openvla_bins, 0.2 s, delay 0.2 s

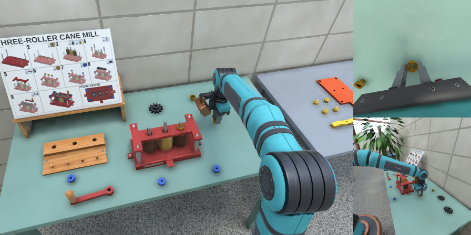R 179 5 1144, -4 69 72, 27 70 -66, 28. Camera 869, 4 -69 -72

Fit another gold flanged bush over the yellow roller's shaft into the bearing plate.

104 120 97 128 128 128 0
